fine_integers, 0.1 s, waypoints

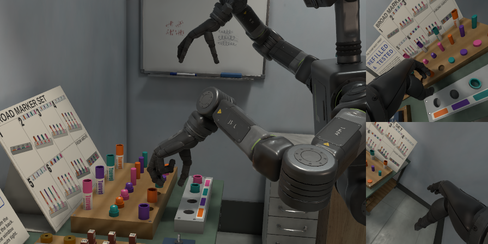R 459 -269 293, 0 0 -100, 100 0 0, 96, tips 15 -12 123, 21 106 124, 4 106 125, -13 107 122, -28 104 102. L 496 230 57, -1 0 -100, -100 6 1, 32, tips 15 -23 124, 24 -70 125, 6 -70 125, -10 -41 64, -22 -39 57. Base. Camera 393 1323 481, 7 -97 -24, -100 -8 3
45890,-26892,29342,-22202,-22200,22,9600,1496,-1204,12306,2111,10564,12424,395,10632,12533,-1254,10668,12163,-2814,10436,10223,49575,22994,5674,21536,-22808,-41,3213,1503,-2314,12418,2384,-7021,12526,608,-7034,12536,-983,-4093,6406,-2184,-3946,5735,0,0,0

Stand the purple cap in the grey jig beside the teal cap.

45910,-26996,29321,-22210,-22205,20,9600,1492,-1200,12307,2112,10562,12425,393,10631,12533,-1256,10666,12164,-2815,10434,10224,52980,29438,5848,21614,-22968,-28,3248,1521,-2322,12420,2382,-7028,12524,605,-7041,12533,-983,-3986,6565,-2084,-3946,5935,-11,-16,0
